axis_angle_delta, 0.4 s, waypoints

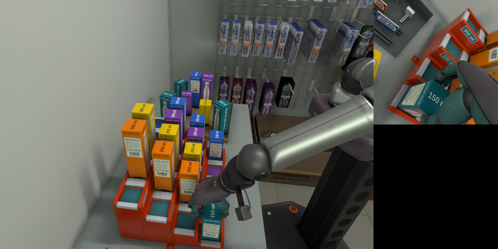R 585 200 116, -17 -7 -98, 94 -32 -14, 48, tips 16 10 124, 24 73 125, 6 73 125, -10 43 56, -22 42 51. Base. Camera 731 596 721, -16 -80 -59, -98 18 1

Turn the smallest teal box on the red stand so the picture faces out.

position: -0.2 -0.4 -0.4; rotation: 0.96 -0.27 0.00 1.7; gripper: 3.3; thumb: 0.1 2.1 -0.3; index: -0.1 -0.9 -0.2; middle: 0.0 -1.1 -0.3; ring: 0.0 0.0 0.0; little: 0.0 0.0 0.0
base: -0.1 -0.1 0.0
